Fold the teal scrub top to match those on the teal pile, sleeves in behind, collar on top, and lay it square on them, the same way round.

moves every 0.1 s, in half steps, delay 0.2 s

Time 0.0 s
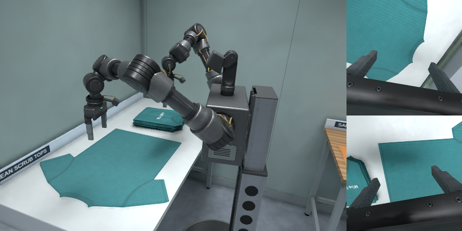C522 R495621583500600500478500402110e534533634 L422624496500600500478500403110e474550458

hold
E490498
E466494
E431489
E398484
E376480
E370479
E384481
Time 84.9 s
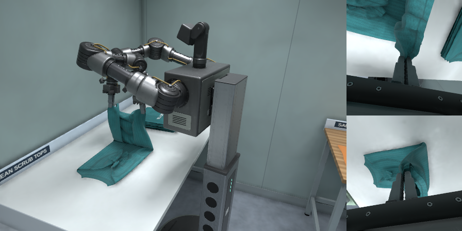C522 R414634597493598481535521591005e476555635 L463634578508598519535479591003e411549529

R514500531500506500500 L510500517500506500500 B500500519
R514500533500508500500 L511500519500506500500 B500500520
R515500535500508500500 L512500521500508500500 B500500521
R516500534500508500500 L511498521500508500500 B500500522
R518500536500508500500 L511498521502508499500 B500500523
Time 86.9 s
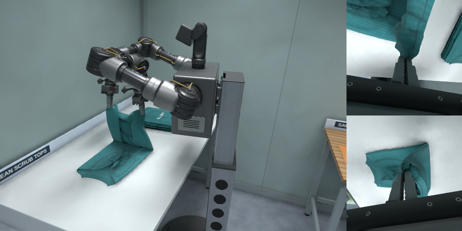C522 R412634594493598480533521592005e460555651 L462634576507598519533479592003e427552512

R521500547500510500500 L516500530500510500500e511496526 B500500524
R520500545500510500500 L513500528502510500500e512494524 B500500524
R519500544500510498500 L512500526502510500500e512496524 B500500523
R518500540500510498500 L511500525500508500500e509500525 B500500522
R519500542500510500500 L513498525500510500500 B500500521
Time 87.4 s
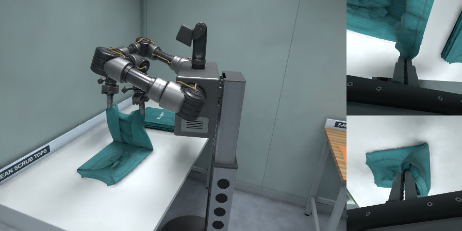C522 R413634595493598480533521592005e456556655 L462634577507598520533479592003e432551509

R518500542500508500500 L513498525500510500500 B500500520
R520498540500508500500 L512500525500510500500 B500500519
R517500537500508500500 L512500523500508500500 B500500518
R516500535500508500500 L509500521500508500500 B500500516
R514500533500508500500 L511498522502506500500 B500500515
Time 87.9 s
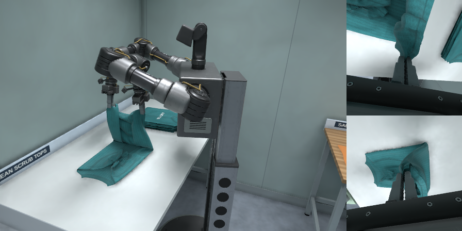C522 R413634595493598480534521592005e453557658 L462634577507598519534479592003e437551507

R515498529500508500500 L509498520500506500500 B500500514
R513498528500506500500 L510500518500506500500 B500500514
R512500526500506500500 L508500516500506500500 B500500512
R510500524502506500500 L508500514502506500500 B500500510
R510500522 L506500514500506500500 B500500508
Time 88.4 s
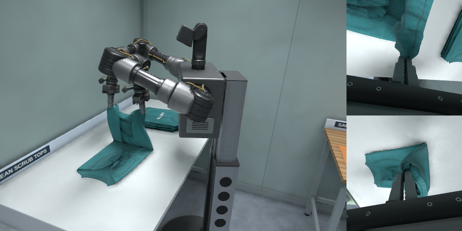C522 R413634596493598480534521592005e452557660 L463634578508598519534479592003e441551507

R510498520500504500500e514494514 L506500512500504500500 B500500507
R510500518 L504500510500504500500 B500500506
R508500514500504500500 L506498508 B500500505
R506500510 L504500506 B500500503
R504498508500502500500 L502500504500502500500
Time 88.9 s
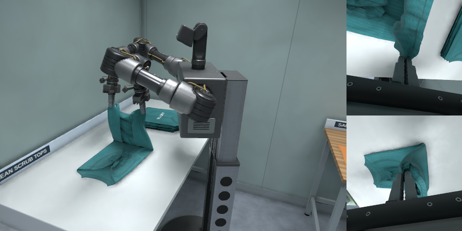C522 R414634598492598481535521591005e452557662 L463634579508598519536479591003e443551507

R504498508500502500500 L502500504
hold
R502500504 L504498504
R502500502
hold
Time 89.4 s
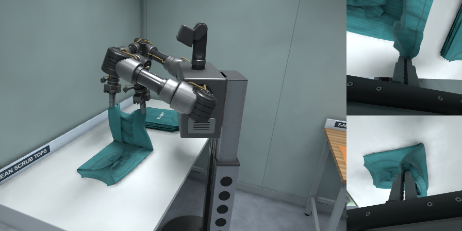C522 R415634599492598481537521591005e452557664 L463634580508598519536479591003e443551508

hold
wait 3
R496508490502500500500 L496508490
R493518480504500498500 L493518480502500500500
R487526470504500498500 L487526470
R485530466504500498500 L485530466502500498500
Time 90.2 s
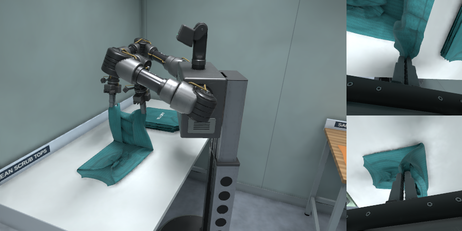C522 R415635599492598482537520591005e452557664 L463635579508598519536479591003e443552508

R485532464506500498500 L485534464502500498500
R485536464506500498500 L485536464
R483536461506500498500 L483536459504502500500
R483540457508502496500 L481540455
R479542453508502496500 L481542453504500498500
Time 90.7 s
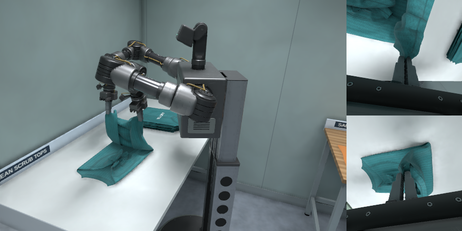C522 R411643590494599486537515592005e444560653 L460643571509597521536477590003e439557500

R479544451508500498500 L479546451
R479544453508500498500 L479546451504500498500
R479546451508500498500 L479548451
R479548451508500496500 L479548451
R480550449508500496500 L478548449504500500500
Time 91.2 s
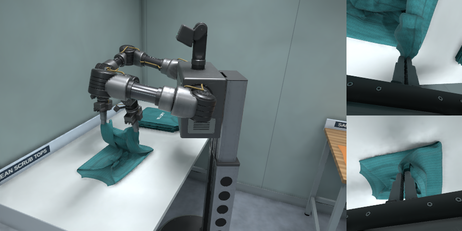C522 R406654579497600493538507592005e435566637 L455654559510596524537474589003e434566487

R480550449508500498500 L480550449504500498500
R478548449506500498500 L478548449504500498500
R477548451506500498500e488528422 L477548451e498532446
R479548451506500498500e493528418 L479548451502500500500e500532448
R479548453506500500500 L481548451504500500500
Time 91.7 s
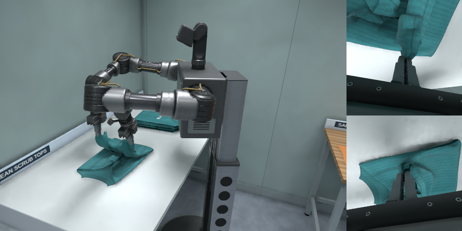C522 R400666567500600499538500592005e429574618 L449666547511596527536471588003e432577473

R481546453506500500500 L481548453504500498500
R481544455506500498500 L479546455
R481544457506500498500 L481544457502500498500
R481542461 L481540459
R483538463504500500500 L483538461502500500500
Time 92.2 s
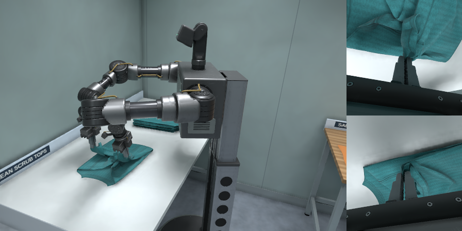C522 R396678555503600505538494592005e428582597 L444678535512595529536469588003e433586460

R485534466504500500500 L485536466502500500500
R487532468504500498500 L487534468502500500500
R489530472504500498500 L489530472502500500500
R491526476504500500500 L489524476502500500500
R494516484 L492514486
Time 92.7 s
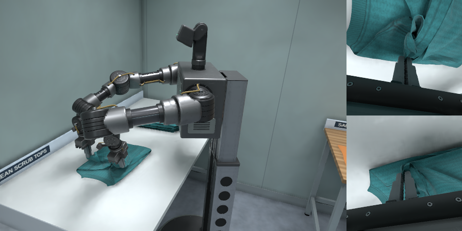C522 R392687547504600508538491592005e432592578 L440687526513594531536467587003e436593451

hold
R498500500
hold
hold
hold
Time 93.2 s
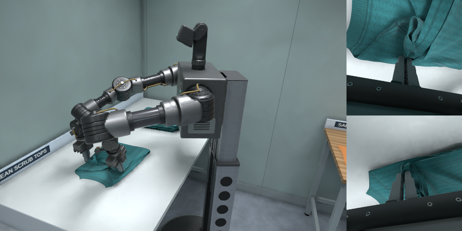C522 R391690544504599510538490592005e437597569 L439690524513594531536466587003e437595448

hold
R498502494500500504500 L498502494502500500500e500494498
R494504490500500508500 L496504490502500498500e504498486
R492506484502498510500 L493506482504500498500e507500480
R493506480502498512500 L493506480504500498500e509506476
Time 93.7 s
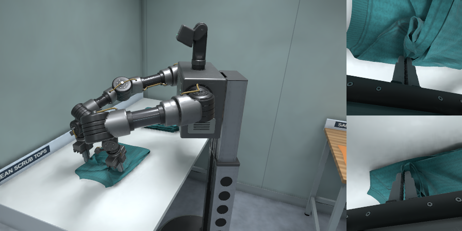C522 R390690543502600510538490592005e437597568 L439690523513594532536466587003e437595448

R495506478502498512500 L493506480
R492504484500500510513 L494506484502500498515
L496502492
hold
R500500500
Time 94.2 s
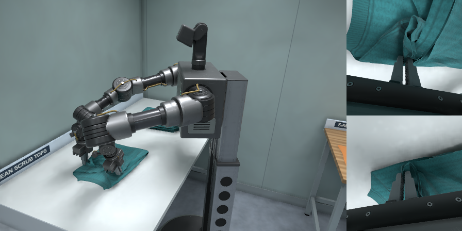C522 R389691539494599510538493592011e437597567 L437691519514593534536463586014e438595443

L500500500
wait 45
R500500498500500502500 L500500498
R496502492500500504500 L494502488
R494502486500500506500 L489502476
R493502480500500506500 L485504466
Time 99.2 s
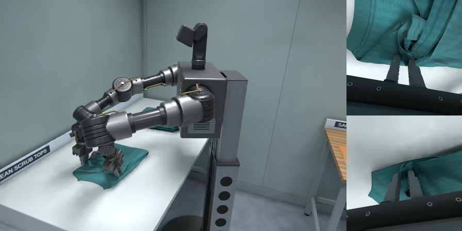C522 R389691539493599510538493592018e437598567 L437691519515593534536463586018e439595442

R491502476500500508500 L483502463
R491502474500500510500 L485502466
R491502476500500512500 L487500472500500502508
R491502476500498512500 L489496478494500502500
R491500478498498512506 L490488484488500506517
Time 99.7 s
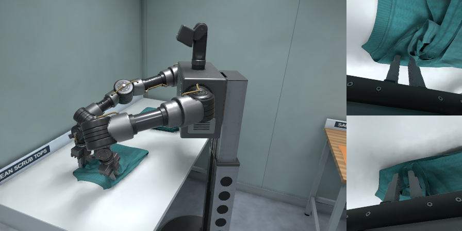C522 R387692534487599510539496592018e440599563 L434692511514593535536463586018e441595437

R491496480498500510500 L492480490484500506500
R492490484500500510518 L494476494482500507522
R496480486 L496476498482500507500
R498472490502500504505e500488496 L500480500482500507526
R502472498500500500500 L502484504484500506500
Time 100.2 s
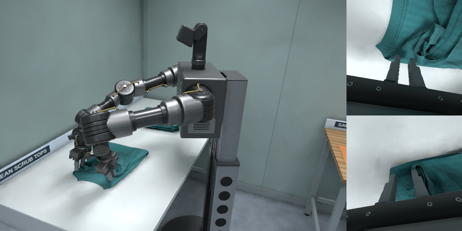C522 R384691529478597509538500592037e441599560 L431689507511596526537472589018e440590439

R506478506498500496505 L502486508484500508510
R506480516498500494500 L502486512486500508500
R507482520498500494504 L502488514486500506500
R509486520498500496500 L504490514488500504500
R509488518 L504492512490500504500
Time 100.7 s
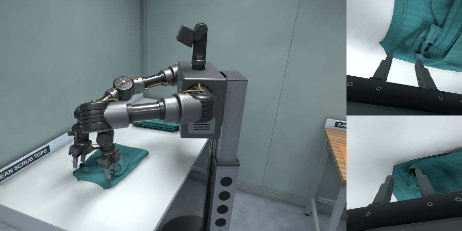C522 R385685528478597509538500592047e439595563 L431685508504599512538487592048e436584448

R508494512498500498500 L502496508
L500498504498500502503
L500500500
hold
hold
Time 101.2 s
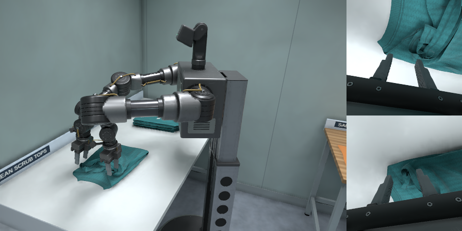C522 R387683532480598508538500592051e435591570 L432683511502600505538495592048e434582455

hold
hold
R508490506498500498500 L504490508
R516480510496500494503 L509480518498500504500e495476522
R524470517494500492500 L513470528498500506500
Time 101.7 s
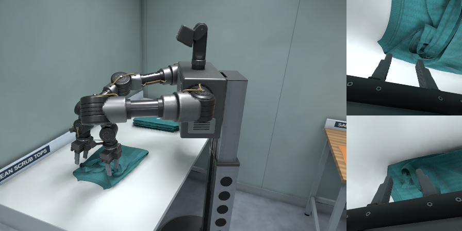C522 R387683532481598508538500592051e435591570 L432683511502600505538495592051e434582455

R527468519494500490500 L515468534498500508503
R529470523492500490500 L515470536498500508500
R531472523492500490500 L517474539498500508504
R533482527490498488500 L517482543496498508500
R533490527490494488500 L519490549496494508500
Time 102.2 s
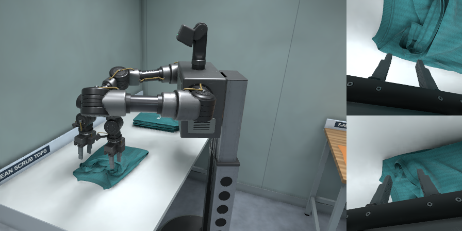C522 R392677536487599503538502592054e431586581 L435677517497600504538498592053e433577462

R533498531490490486503 L518496551496492510500
R535500533490486486500 L518500553494490512500
R535500533488484486500 L518502553494488512500
R535500533488484488500 L520502557494486512503
R533502535488486488500 L520500557494488510500
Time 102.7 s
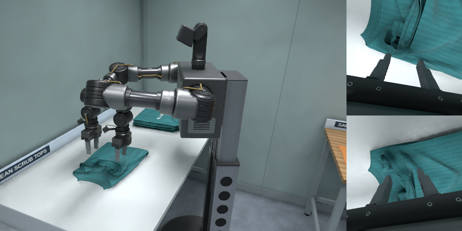C522 R400674543497600495533506594054e428584597 L439674529489599500533504594055e432575479

R531502533488486488500 L520500555494488510500
R529504533490486488500 L518502553494488510500
R527504533490488488500 L516504551494490510500
R525506531492488490500 L515506548496490510500
R523506529492490490500 L515506546496492510500
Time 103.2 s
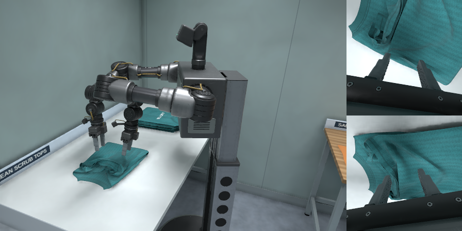C522 R408675551508599486521512597057e428585612 L444675542480598493522512597058e436576501

R519506525492490492500 L513506540496492508500
R515504522494492494500 L511504534496494506500e519520545
R510502514 L505502520e511522524
Le502512506
R500500498
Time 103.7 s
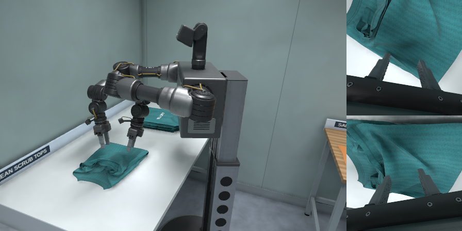C522 R413676558517597481514517598057e429587621 L447676553474596487514517598058e441579517

hold
hold
B500500495
B500500482
B500500463
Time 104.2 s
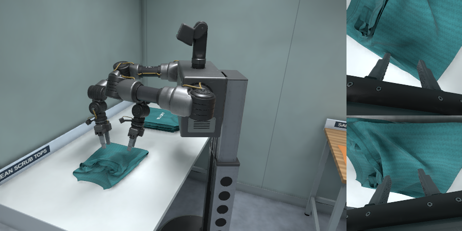C522 R414676558518596481513517598057e429587622 L447676554474596487514517598058e442580517

R502498504 L502500504 B500500448
R502500506 B500500438
R502500506 B500500438
B500500444
B500500460
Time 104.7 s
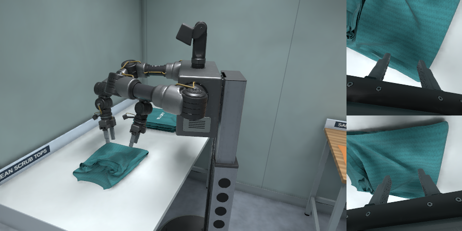C522 R417676576515597479526517595057e441587636 L450676567472596490527517595058e439580531

R499498494 B500500478
hold
R497500495 L497500497
hold
hold
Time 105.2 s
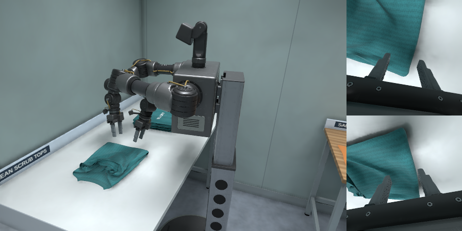C522 R423676591512596477538517591057e454587649 L454676578471596494538518591058e439580545

hold
R500508502 L502508501
R500516500 L500516500502500500500
R502524500502500500500 L500524500
R500528500 L500528500502500500497
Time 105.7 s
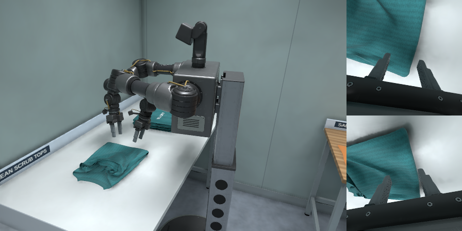C522 R422677591512596477538517591057e454587648 L454677578471596494538517591058e439581544

R500532502503500497500 L502532501504500499500
R500534502 L502534501
R502534500 L500536502504498499500
R500536500502498500500 L502536501
R500536500 L500536500
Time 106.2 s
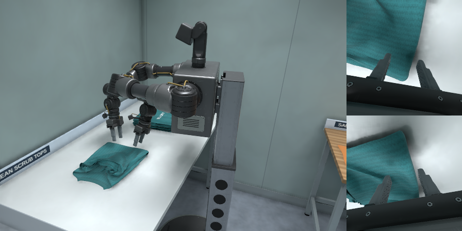C522 R422684591514597479538515591057e453592645 L454684578472596496538515591055e439586544

R500536500 L500534500
R502532500 L500532500
R502530500 L502530500
R500526500 L502526500
R500522500 L500522498
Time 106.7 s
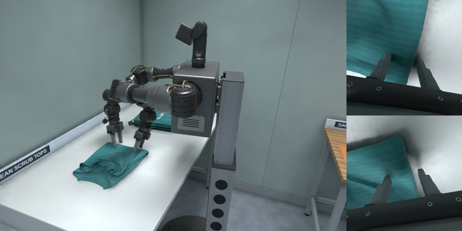C522 R423693591514597479537514592057e453597643 L454693579472596497538514592055e439593544

R500512500 L500512500
hold
R500502500 L500502500
hold
hold
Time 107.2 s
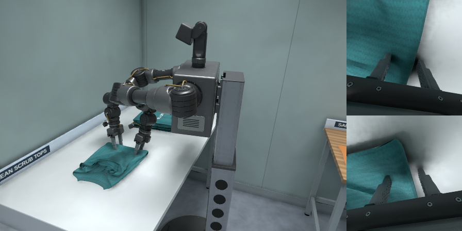C522 R423697591514597480537514592057e453600642 L454697578472596497538514592055e440596544

R500502498500500500494 L500502498500500498495
R499502494500500500488 L499504496500500498489
R496502493 L496504493
R496502491500502500488 L496502491500500500490
R496502493 L496502491
R499502494500500500494 L498502492502500500494
R497502495 L496502493
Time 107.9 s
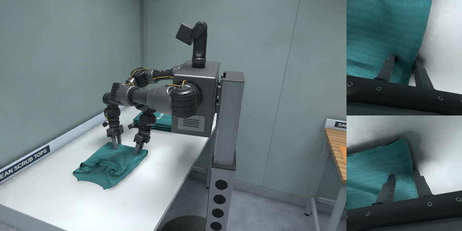C522 R422697590514597479538514592038e453600641 L453697577473596496538514591039e439596543

R497502495500500500494 L496502493500500500493
R496502493 L496502493500500500500
R498502492500500500493 L496502493500500500493
R498502492 L496502493
R496502493501500498493 L496504491500500500493
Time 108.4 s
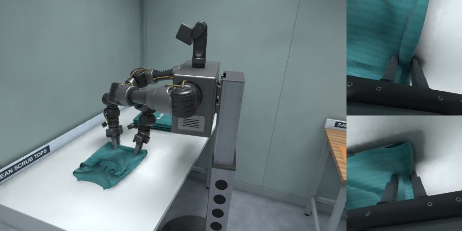C522 R421697589513597479538514591027e452600640 L453697576472596497538514591027e438596542

R496502491 L496504491
R496502493500500500492 L496504491500500500492
R497502495500500500493 L496504493500500498492
R498504499 L499506494500500498495
L499506496500500498495
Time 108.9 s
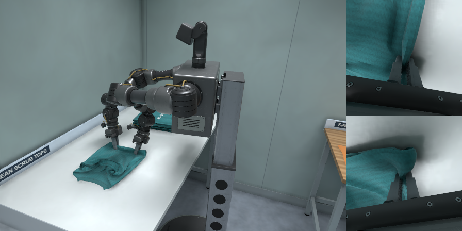C522 R421696586514597479538514592009e451600637 L452696574472596497538514592011e437596541

R498504499500500500495 L499506496500500500495
R498502499500500500495 L499506496500500500495
R498502499500500500495
hold
hold
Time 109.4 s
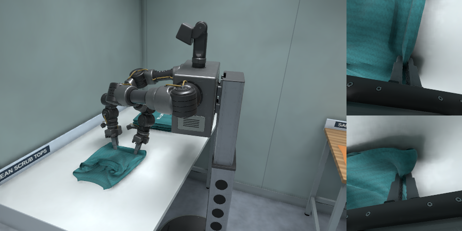C522 R421696586514597479538514592008e451600637 L452696574472596497538514592009e437595540

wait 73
R498494500 L499496496
R498484500 L499486496
R498476499 L497478495
R500472498 L499472496
R499466496 L499468496
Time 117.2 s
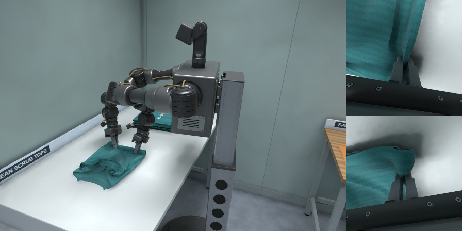C522 R420694586514597479538514592008e451599637 L452694573472596497538514591008e436594540

R499464496 L499466496
R499462496 L499464496e496464499
R499462496502500500500 L499462496e499448504
R497458495e498484500 L499458494e498448499
R498458492502500500500e494464493 L498458492501500498500e493458487
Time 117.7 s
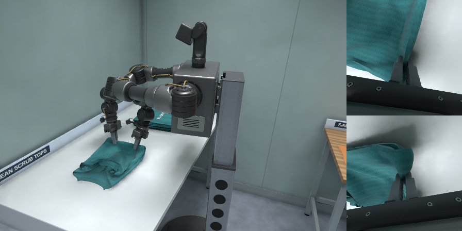C522 R420686585514597479538514592008e451595638 L451686572472596497538514592008e435588539

R498456492502500500500e492460492 L498456490e490462482
R496454491504500499500 L496454491503500497500e492448485
R495454489 L495454489e497438488
R495452489 L496452491502500500500e499438488
R495450489502500500500 L497450488502500500500
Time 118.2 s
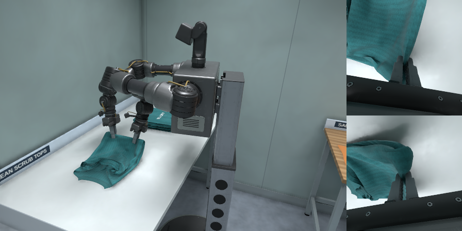C522 R419675583515597482538512592008e450586637 L450675570473596499538511592008e433576537

R495450489503500497500e495458479 L497450488
R495448487e497446476 L495450487503500497500
R494448485504500499500e497448478 L495448487
R494448485504498499500e498448476 L494448485504500499500
R495448487504500499500e500446471 L495448487504500499500e502444473
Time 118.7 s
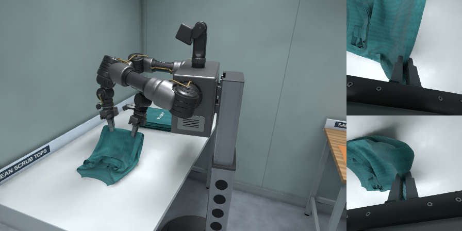C522 R418663581516597483538509592008e449577634 L449663568474597501538509592008e432563532

R495448487504500499500e502448473 L495448487e508432472
R495446487504500499500 L495448487501500498500e507436470
R494446485503500497500e503454469 L494448485503500497500e502448463
R492446483503500497500e506446466 L494446483503500497500
R492448483 L492446483504500499500
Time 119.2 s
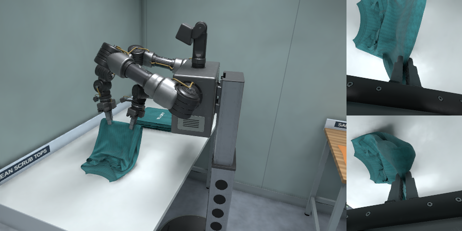C522 R417650577517598487538506592008e449564627 L448650564475597504538506592008e433549525

R494448485504500499500 L494448483504500499500
R494448485504500499500 L495448487504500499500
R495448487504500499500e510456463 L495448487503500497500
R495448487504500499500e512454464 L495450487
R495448489504500499500e512458464 L495450487503500497500
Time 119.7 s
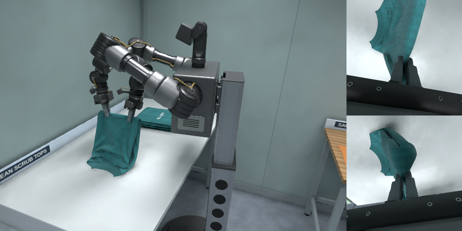C522 R415637573518598489538503592008e450554619 L446637560476597507538503592008e433539514

R495450489e511466467 L498450490
R496452491502500500500 L498452490502500500500
R496452493 L496452493
R499454494 L496454493
R498456492e516464472 L496454493
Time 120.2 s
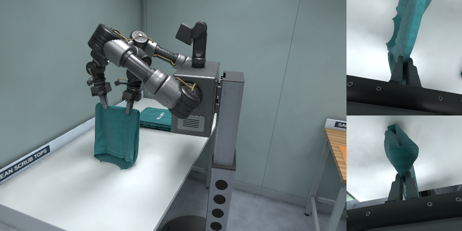C522 R414624570519598492538500592008e453544611 L445625557477597509538500592008e434530504

R498456492e518462471 L498456492
R498458492 L498458492
R499460494500500500500 L499460494
R497462497 L499462496
R497462497 L499464496
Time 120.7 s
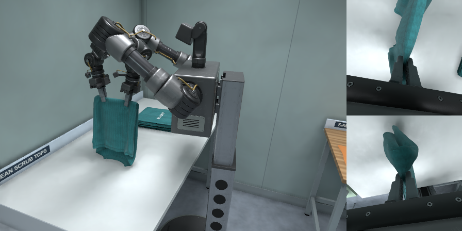C522 R413614568519598492538500592008e457536606 L444614556478597509538500592008e438523498

R497464497 L499464496
R499468494 L499466496
R499470496 L499472496
R500476498 L500476498
R500484500 L500484500
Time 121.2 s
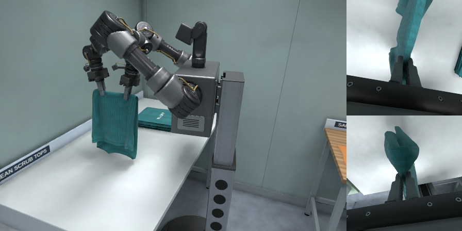C522 R413605567519598492538500592008e460531600 L444605555477597509538500592008e441519493

hold
hold
R500500500
hold
hold
